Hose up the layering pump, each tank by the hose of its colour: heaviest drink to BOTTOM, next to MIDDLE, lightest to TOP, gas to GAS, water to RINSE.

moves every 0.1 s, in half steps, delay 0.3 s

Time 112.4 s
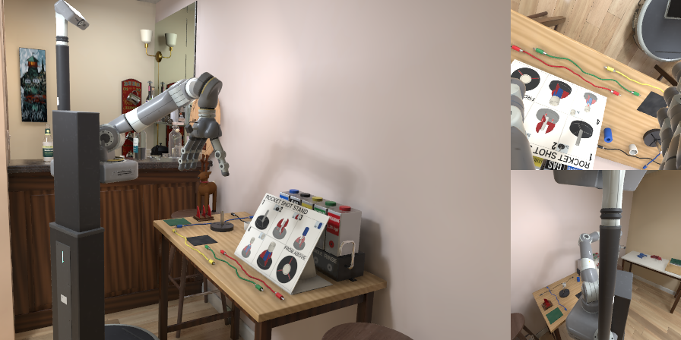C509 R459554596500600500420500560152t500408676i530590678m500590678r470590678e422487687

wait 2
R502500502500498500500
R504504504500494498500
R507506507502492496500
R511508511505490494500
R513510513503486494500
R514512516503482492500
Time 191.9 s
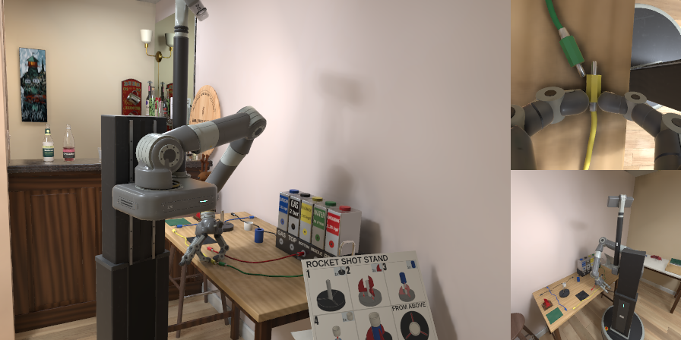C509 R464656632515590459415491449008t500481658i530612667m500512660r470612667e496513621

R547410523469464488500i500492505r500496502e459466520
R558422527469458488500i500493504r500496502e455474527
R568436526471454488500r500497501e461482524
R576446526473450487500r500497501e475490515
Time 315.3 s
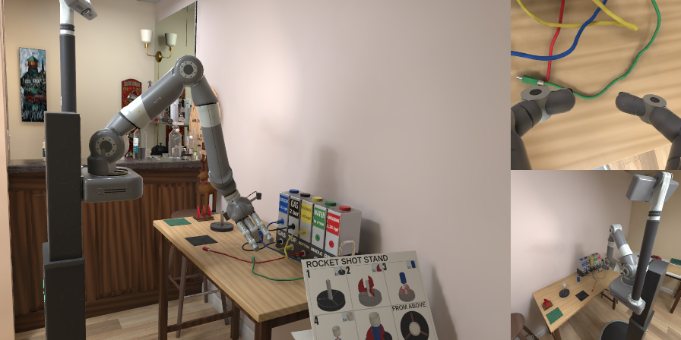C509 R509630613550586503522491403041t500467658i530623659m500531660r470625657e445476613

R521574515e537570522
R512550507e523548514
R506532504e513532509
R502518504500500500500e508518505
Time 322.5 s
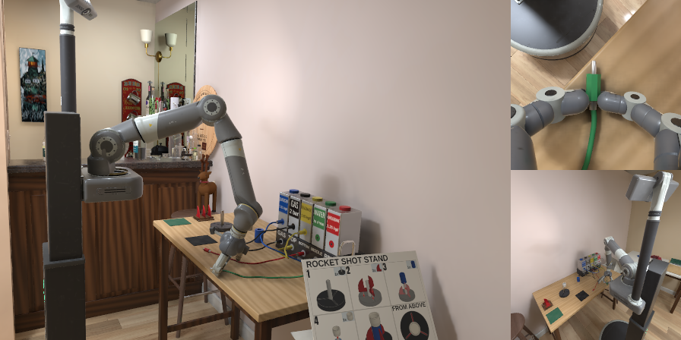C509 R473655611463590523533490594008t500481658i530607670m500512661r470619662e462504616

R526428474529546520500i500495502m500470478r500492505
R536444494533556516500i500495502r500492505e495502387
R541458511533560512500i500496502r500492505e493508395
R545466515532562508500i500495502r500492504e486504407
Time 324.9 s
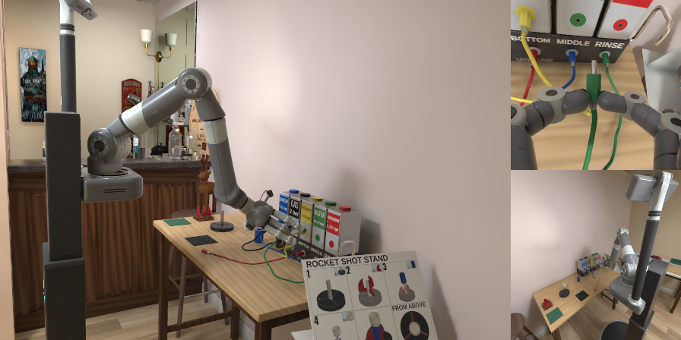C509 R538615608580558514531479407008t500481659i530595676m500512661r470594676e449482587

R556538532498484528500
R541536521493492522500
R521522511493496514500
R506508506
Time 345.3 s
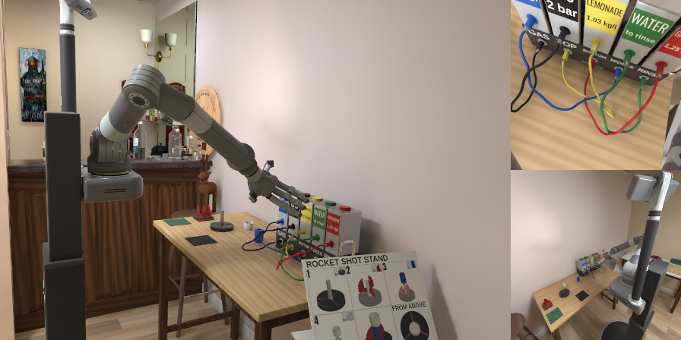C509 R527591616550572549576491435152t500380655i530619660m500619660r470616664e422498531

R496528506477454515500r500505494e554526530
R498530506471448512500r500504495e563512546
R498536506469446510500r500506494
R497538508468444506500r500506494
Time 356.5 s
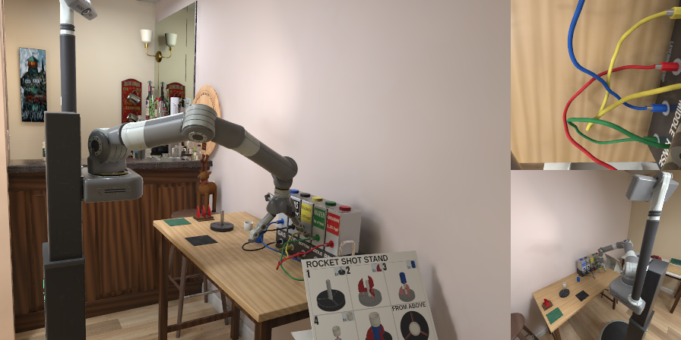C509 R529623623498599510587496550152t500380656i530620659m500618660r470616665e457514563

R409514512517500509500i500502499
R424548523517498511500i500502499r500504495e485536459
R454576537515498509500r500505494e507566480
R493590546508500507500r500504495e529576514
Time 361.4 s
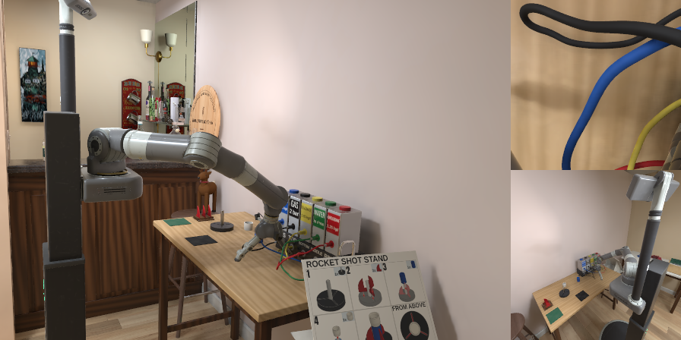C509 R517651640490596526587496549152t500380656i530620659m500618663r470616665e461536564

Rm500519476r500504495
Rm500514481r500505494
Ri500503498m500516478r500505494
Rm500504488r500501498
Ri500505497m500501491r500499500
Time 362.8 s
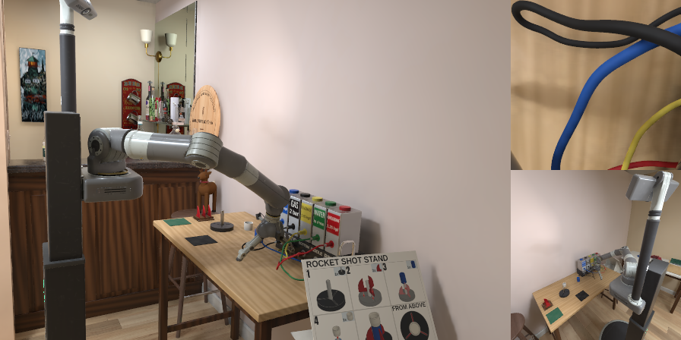C509 R518651641489596525587496550152t500380656i530619660m500631651r470619660e462536566

Rm500502490
Rm500503488
R500494498i500501499m500503489
R500486498i500500499m500502490
R496478494m500499494
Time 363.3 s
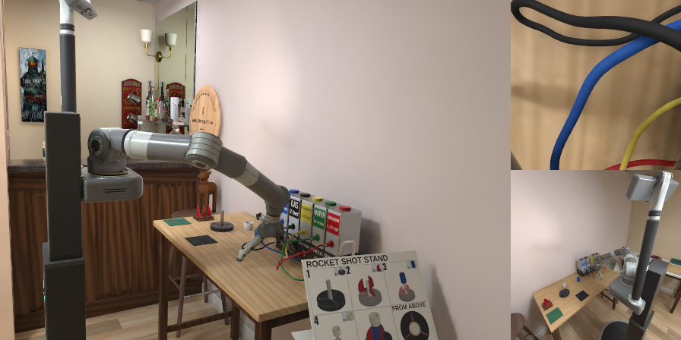C509 R519651641490596525586496550152t500380656i530618661m500628653r470619660e461536566

R487474487m500492504
R475470478m500490506
R466464472i500502499m500491506
R455442459e463450446
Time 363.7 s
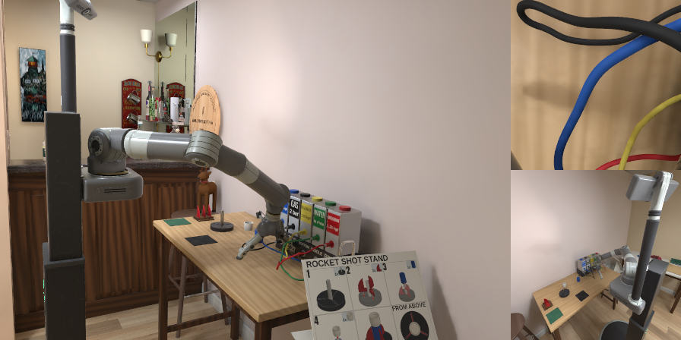C509 R518647640489596525587497550152t500380656i530617661m500629653r470619660e460533564

R449418449502502502500e448438433
R473404452508518505500e444446434
R508402468516538507500
R533414484524550506500
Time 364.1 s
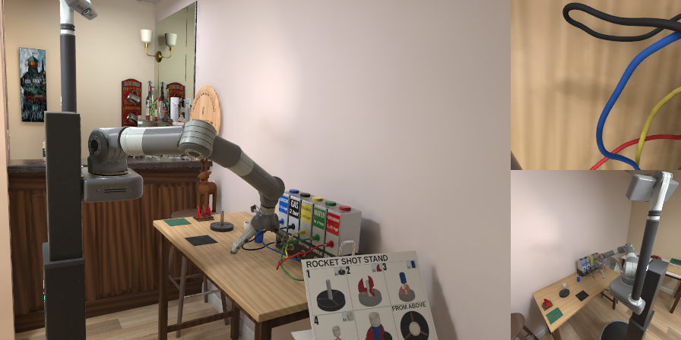C509 R511639634490596525587496550152t500380656i530619660m500618660r470619660e456525556

R543424493526556504500
R544430495526556502500e457502453
R546434497526556498500
R546440497526556494500
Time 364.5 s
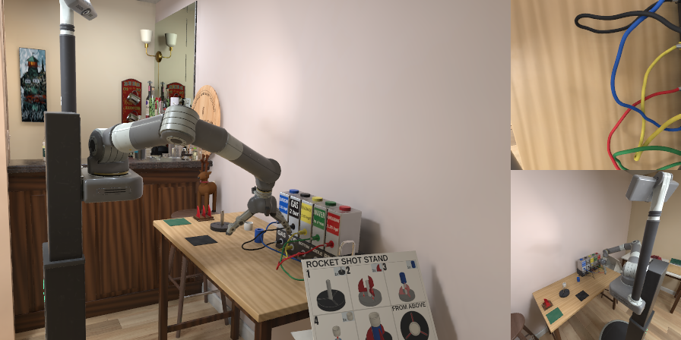C509 R511619626496593537596494526152t500380656i530619660m500619660r470619660e444516542

R542446499525552492500
R532456502519542491500
R524468502512530493500
R514484501508516495500e489498491
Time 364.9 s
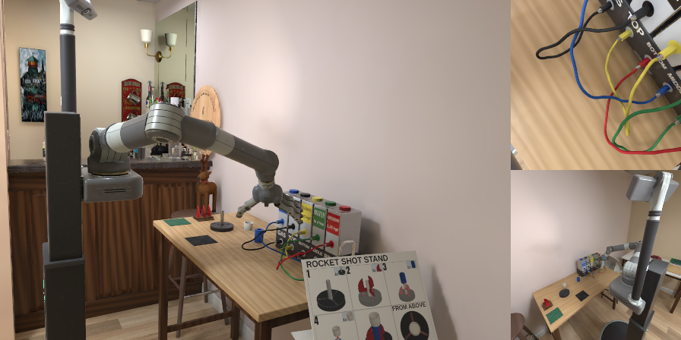C509 R523602626520583552597492477152t500380656i530619660m500619660r470619660e433513533

R504496500
hold
hold
hold
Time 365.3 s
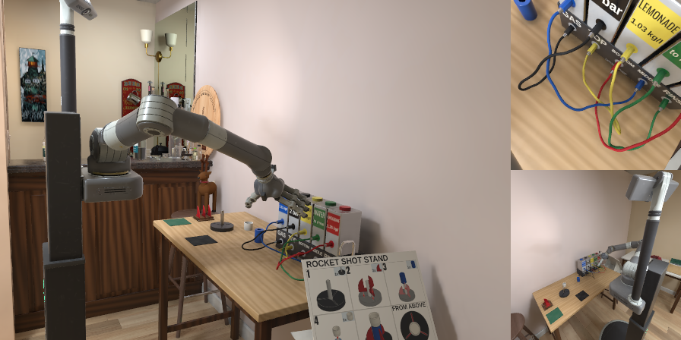C509 R527596626533577554590491458152t500380656i530619660m500619660r470619660e431510531

hold
R498506498496492504500
R498512494490482505500
R499520492482470507500
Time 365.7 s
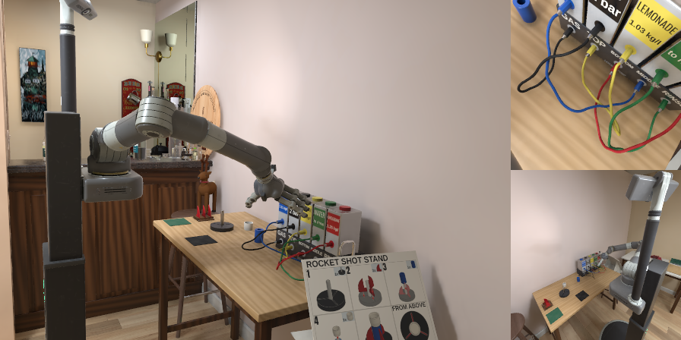C509 R527596626533577554590491458152t500380656i530619660m500619660r470619660e431511531

R497526488475460510500
R495530490471454510500
R495532490468450506500
R495536488466450504500e550490561
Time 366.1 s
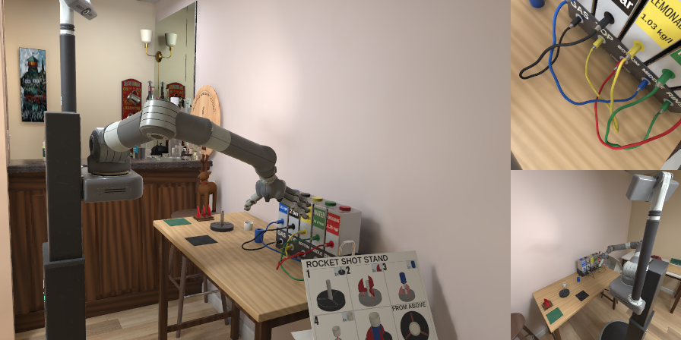C509 R527599625523582552595491471152t500380656i530619660m500619660r470619660e434512534

R495540488466450502500e546492561
R497548490464450498500e542490563
R499554492466450494500
R502556496472460492500
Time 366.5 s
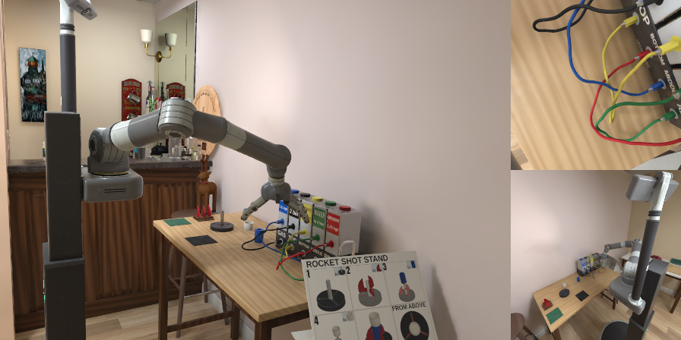C509 R525608621501594534599494515152t500380656i530619660m500619660r470619660e447511548

R504552500480476495500
R504542504490488497500
R506530506
R504522506
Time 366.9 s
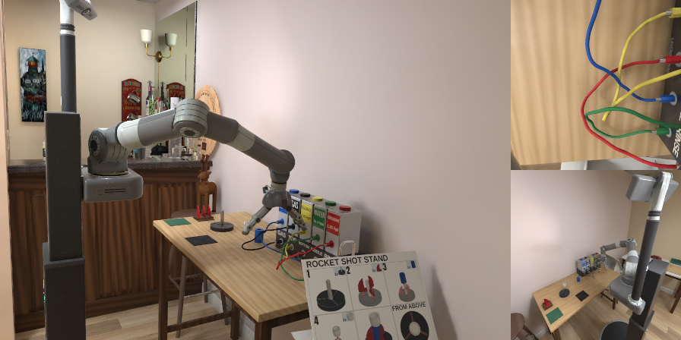C509 R525620619497599512588497547152t500380656i530619660m500619660r470619660e454512559

R504516504
R504510504
R506504504
R508502505
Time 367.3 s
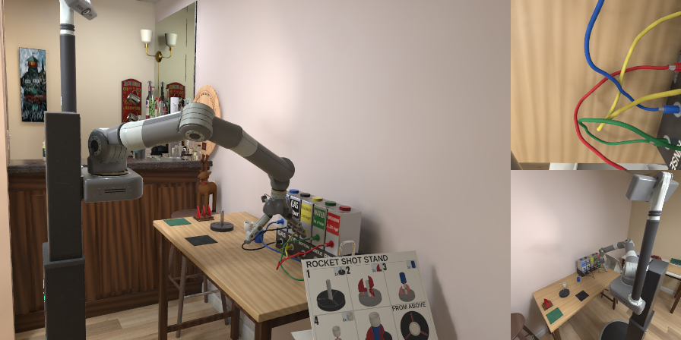C509 R526626620497599510586498550152t500380656i530619660m500619660r470619660e456515561

R510502507e504512502
R510500507
R510498505
R512500505
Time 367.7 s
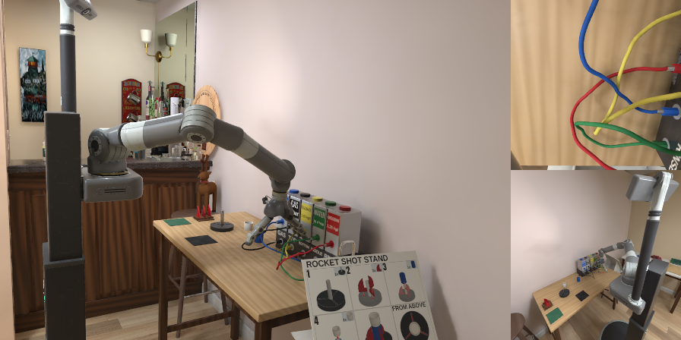C509 R527627621497599510586497550152t500380656i530618660m500619660r470619660e457516562

R510500507i500504497m500503497
R508500507i500506495m500505496
Ri500507494m500506495
Ri500509493m500508494
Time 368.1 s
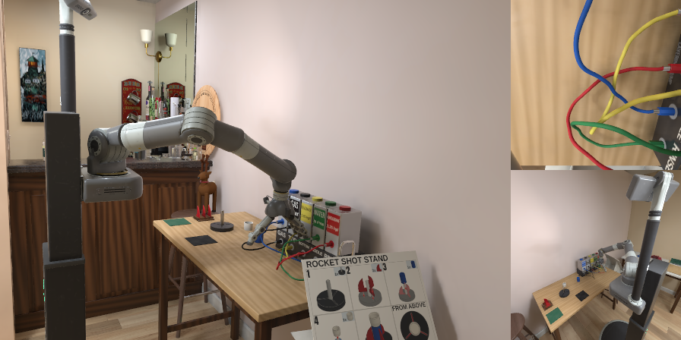C509 R528627622498599510586497550152t500380656i530614663m500615663r470619660e457517563

Ri500510493m500509494
Ri500510492m500510493
R508496505i500511492m500510493
Ri500511491m500510492
R508494505i500511491m500510492
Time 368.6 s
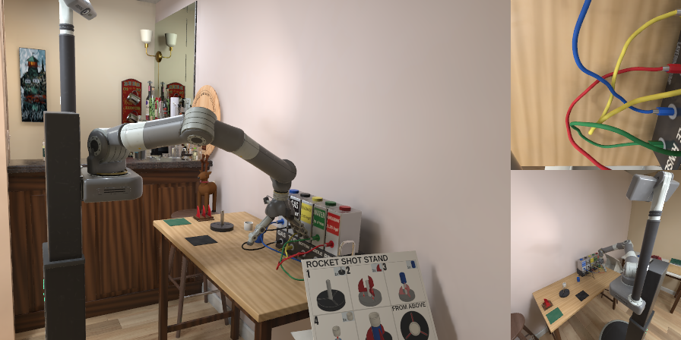C509 R528627622498599510586497550152t500380656i530615663m500615663r470619660e457517563

R508492505i500512491m500510491
Ri500512491m500510491
Ri500512491m500511491
Ri500512490
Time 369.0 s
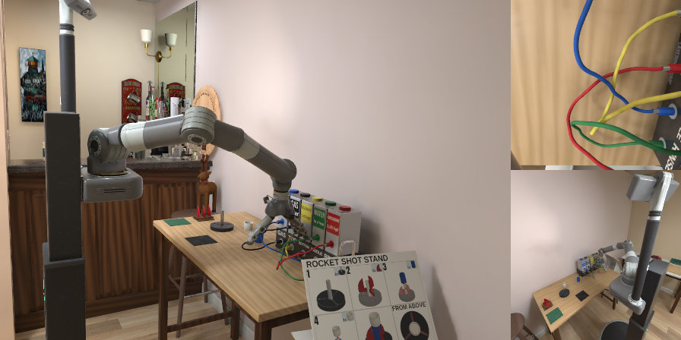C509 R528627622497599510586498550152t500380656i530616661m500616662r470619660e457516563

R510496505m500511491
Ri500512489m500511491
R504496502
R498496498i500513489
R492488493m500510491
R487478491502502498500m500509492
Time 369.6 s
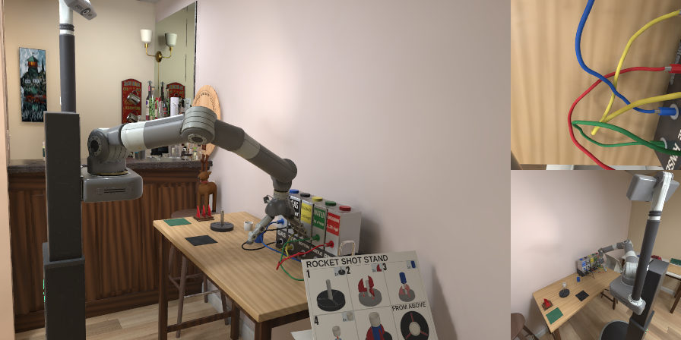C509 R528627622497600509586498551152t500380656i530618660m500618660r470619660e457516563

R482464493504508500500i500503497m500503497
R480448497510518503500i500497501m500499500
R480438507520534505500i500496502m500498501e467482454
R481434513528548508500i500498501e460492441
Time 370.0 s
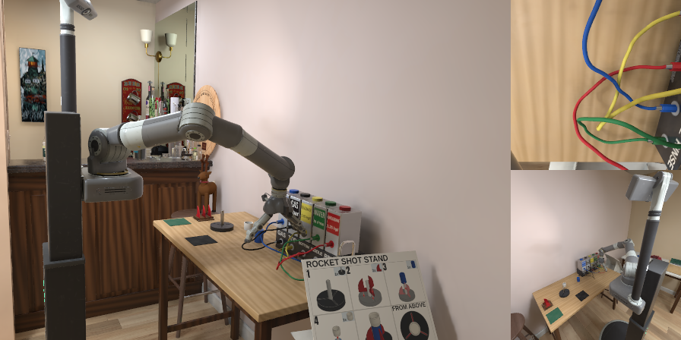C509 R525622620498599511588497548152t500380656i530623657m500621658r470619660e454512560

R483442517532552506500e456498439
R487450521534552502500i500501499e450502437
R486456523534552500500e448502438
R489462521532550496500e448502442
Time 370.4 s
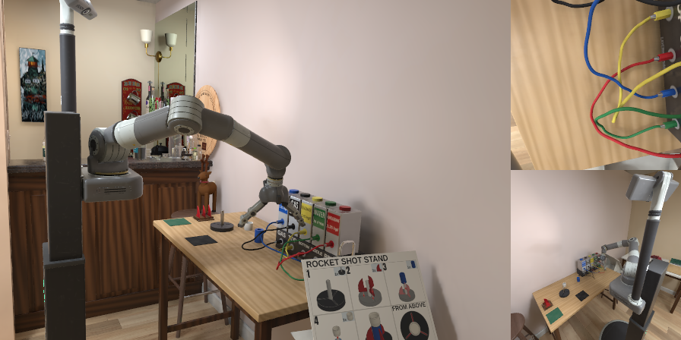C509 R521610622499597526597495522152t500380656i530618661m500618660r470619660e448509551

R491466519528548494500e449496451
R491470519527546492500
R493474520525540490500
R495478518521534489500
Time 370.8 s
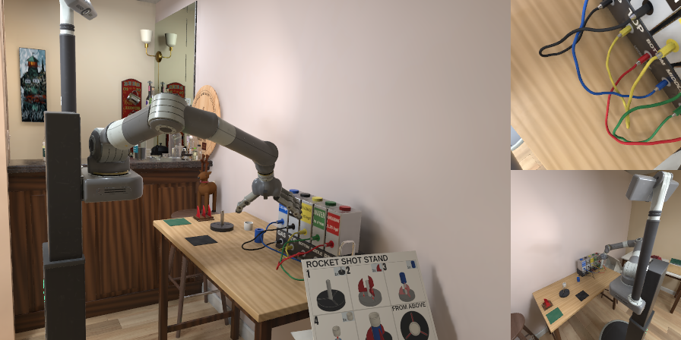C509 R519600628518587546597493476152t500380656i530617661m500618660r470619660e435507536

R495482514517530489500
R495484514513526491500
R495488512510522493500
R495492510508516495500
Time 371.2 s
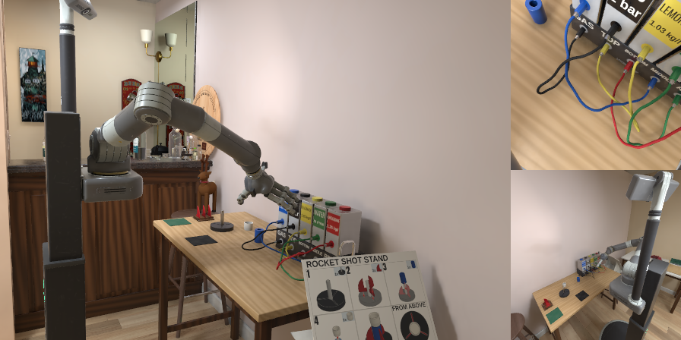C509 R518594632538577551586491449152t500380656i530617661m500618660r470619660e428498535

R496496506506510496500
R498496504504506496500
R500496502502504498500
R500496500
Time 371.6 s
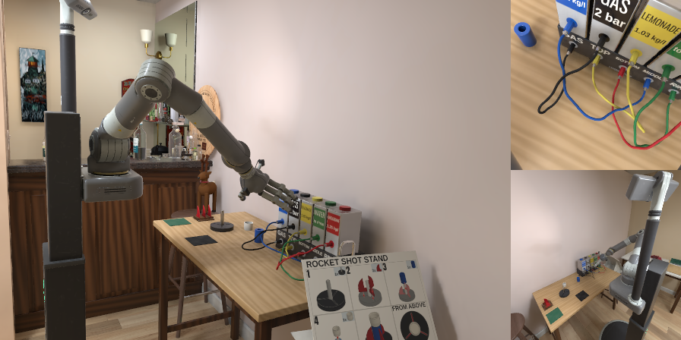C509 R517592634548572550578492438152t500380656i530617661m500618660r470619660e427481547

hold
hold
R500504502498498500500
R500504502498494502500e498558436
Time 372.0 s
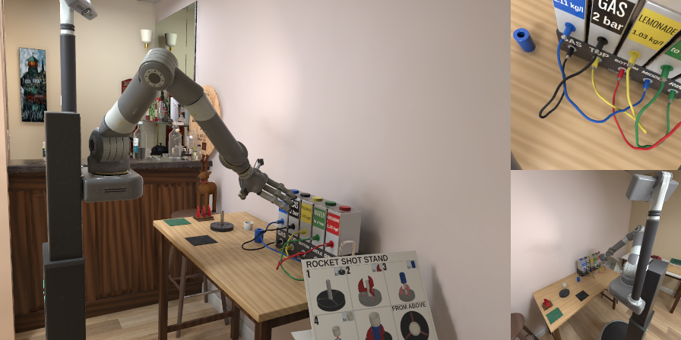C509 R517591634549571550577492436152t500380656i530617661m500618660r470619660e427475554

R502506500496492504500e498594404
R502504494494488504500
R500508500492482505500e506590438
R498512506489476509500e513580457
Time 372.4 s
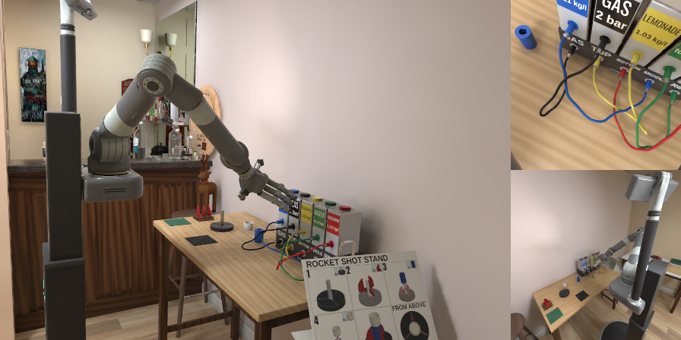C509 R517592634547573550579491439152t500380656i530617661m500618660r470619660e427486543

R496518502487470511500e523564481
R498522502483466511500e532546502
R498524506479462509500
R498528506475456508500
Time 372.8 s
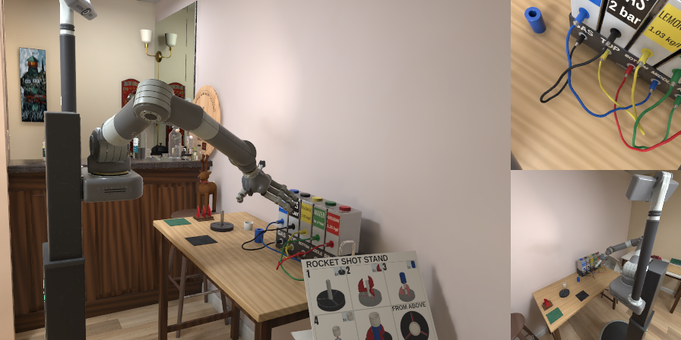C509 R517595634533579551589492455152t500380656i530617661m500618660r470619660e429502534

R496532506473452508500
R496534506472452506500
R498538506468450502500e554496566
R497542508466448500500e553496572
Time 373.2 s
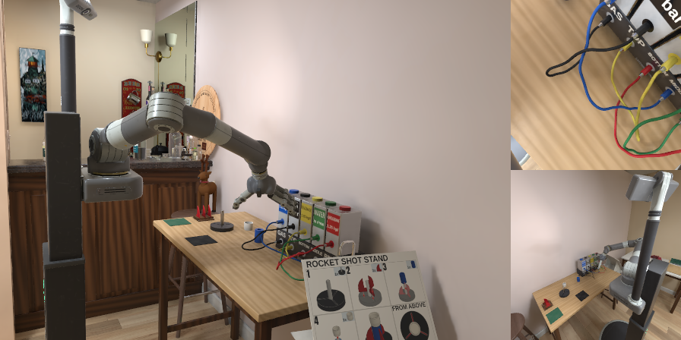C509 R515602635511589544599493488152t500380656i530617661m500618660r470619660e439507541

R499548508466446496500e549496573
R501554510468448494500
R503556510476462494500
R505554510484474493500
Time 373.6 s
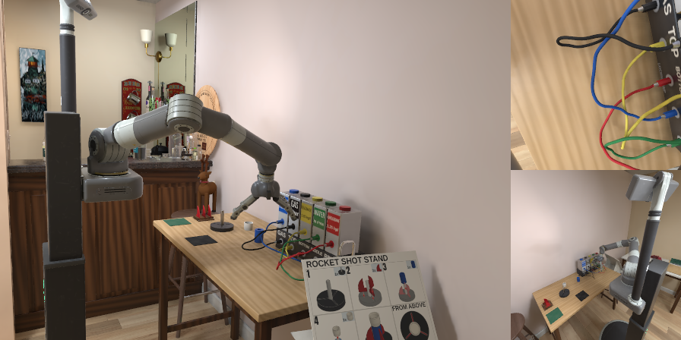C509 R514612636498597524595495530152t500380656i530617661m500618660r470619660e450507555

R505544508490488495500
R504532506
R504522506500500498500
R504516504
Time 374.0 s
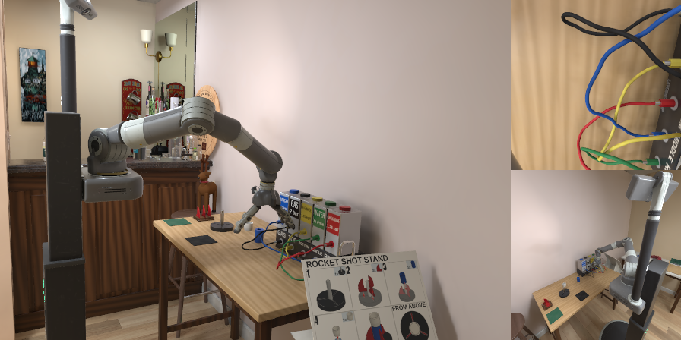C509 R515623637497599510587497550152t500380656i530617661m500618660r470619660e457510566

R506510502
R508504505
R508500505i500502499
R510500505
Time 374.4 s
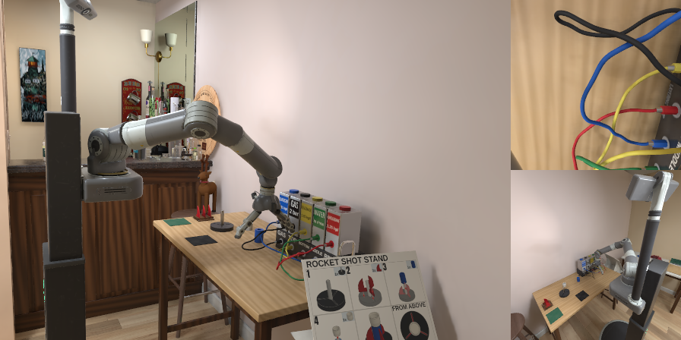C509 R516627638498599510586497550152t500380656i530617661m500618660r470619660e458512567

R510500505
R512498507i500504497m500501499e504508504
R512496507i500506496m500503498
R510496507i500508494
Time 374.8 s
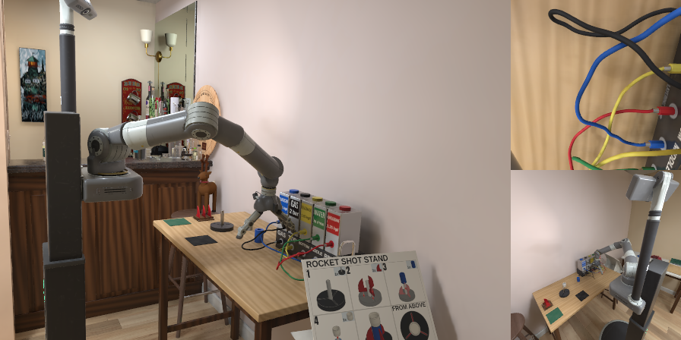C509 R518627639498599510586496550152t500380656i530615663m500617661r470619660e459513569

R510496505i500510493m500506496
R508494505i500511492m500507495
Ri500512491m500508494
Ri500513490m500508494
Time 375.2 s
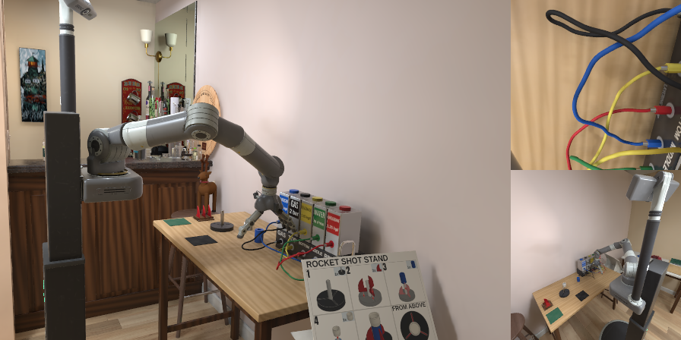C509 R518627640499599510586496551152t500380656i530613664m500614663r470619660e459513569

Ri500514489m500509493
Ri500514488m500510493
Ri500515487m500510492
R504498502i500515487m500510492
R496496498i500516487m500510492
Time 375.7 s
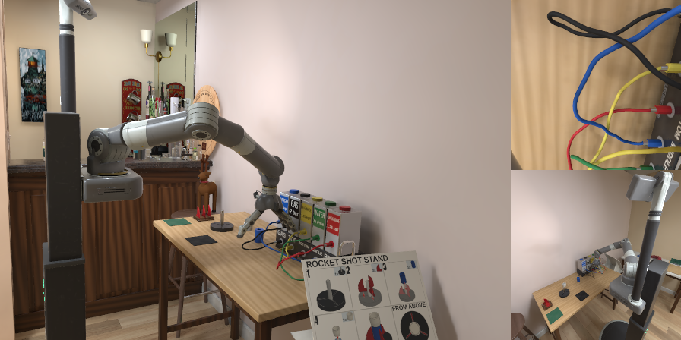C509 R518626640498599510586497551152t500380656i530614663m500616662r470619660e459513569

R492490495
R489480491i500513489
R483462489504508502500i500503497m500501499
R482440493510518505500i500497501m500497502e474474464
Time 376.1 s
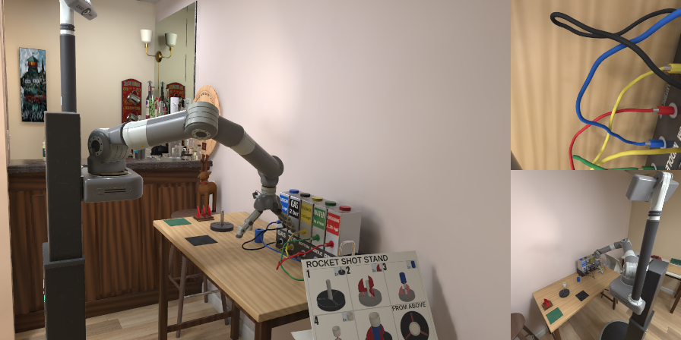C509 R517626639498599510586496550152t500380656i530622658m500622658r470619660e458512568

R482424499520534505500i500496503m500496502e463478446
R486416505528550506500m500497502e452480433
R487420509534556506500
R491430511536558502500i500499500
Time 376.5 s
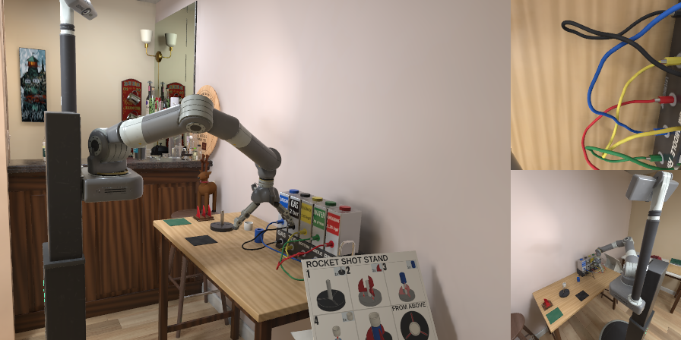C509 R514616638498599515591495541152t500380656i530619659m500621658r470619660e455507563

R493438512534556498500
R495444514532552496500e445488444
R497452514529548492500e451482459
R497460512525544490500
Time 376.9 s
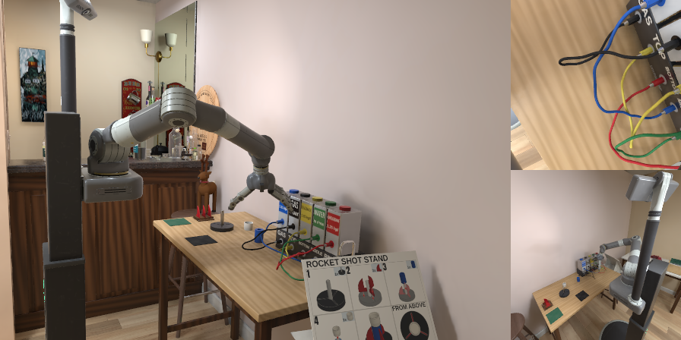C509 R511597641510591540599492492152t500380656i530618660m500619660r470619660e440501545

R495466512523538489500
R497470510519532491500i500502499
R498478506512524493500
R498486504508516495500
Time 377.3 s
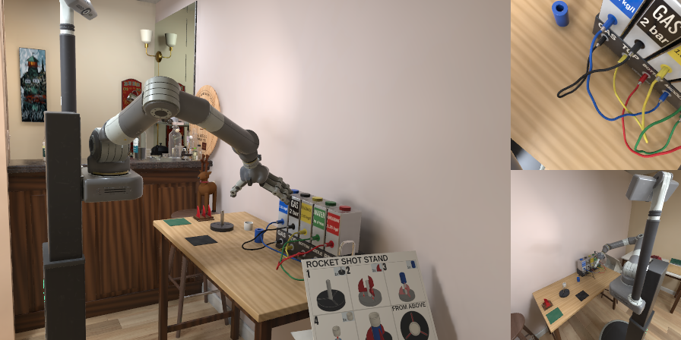C509 R511588644532581549590491458152t500380656i530617661m500619660r470619660e430493540

R498492504506508496500
hold
R500502500500500500500
hold
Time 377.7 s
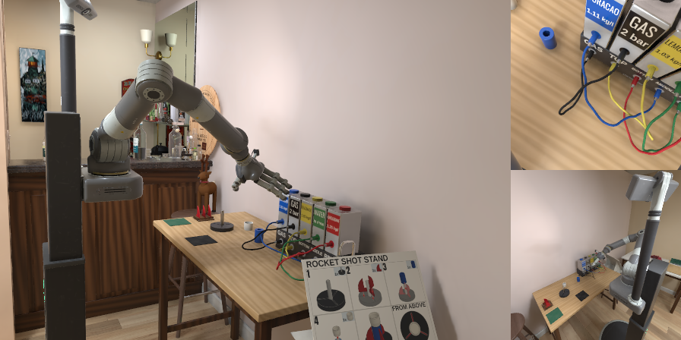C509 R511584645542576550583491445152t500380656i530619660m500619660r470619660e426484544

hold
R502496500492498505500t500504504i500495503m500495503r500495503
R502494498479494513500t500512511i500487509m500487509r500487509
R502494500465492520500i500487508
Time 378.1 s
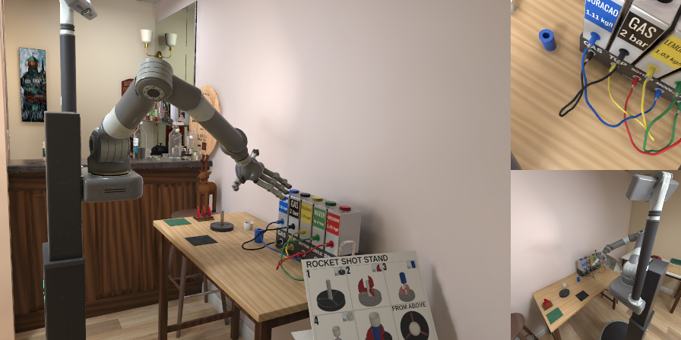C509 R511584645542576550583491445152t500380656i530619660m500619660r470619660e426484544

R500492504456490525500t500514511i500489507m500489507r500489507e543476573
R500490506458490523500t500516510i500491506m500491506r500490506e543478577
R500490502465492518500t500515510i500488508m500485509r500486509e534480570
R498494498479494511500t500512508i500488508r500488508e519486545
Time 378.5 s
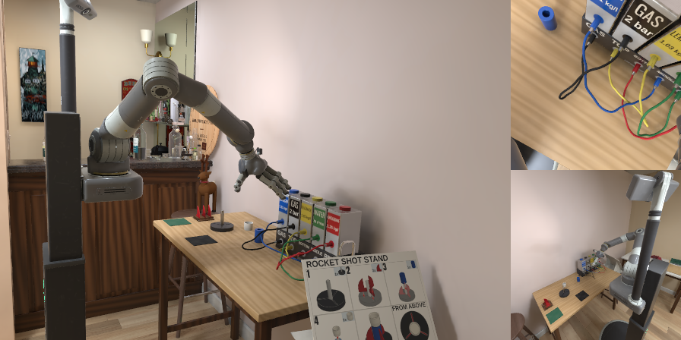C509 R511583644528590533587490452152t500391665i530607668m500607668r470607668e432481553

R498496500t500510505i500488507m500487506r500489506
R500498500498500500500t500514503i500488504m500489503r500487503
Rt500512501i500487502m500490502r500487501
Rt500505500i500488501m500486501r500488501
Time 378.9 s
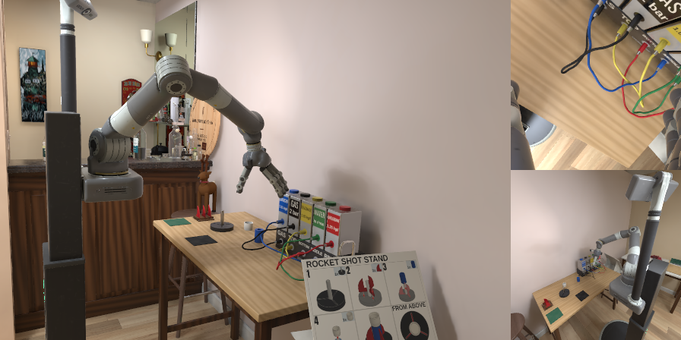C509 R511582644519596519590490458152t500405675i530594676m500593676r470593677e436478563

Rt500494500i500489500m500488500r500489500 B500500497
Rt500495500i500489500m500489500r500488500 B500500489
Rt500506500i500490500m500489500r500489500 B500500480
R500500496t500511500i500490500m500489500r500489500 B500500472
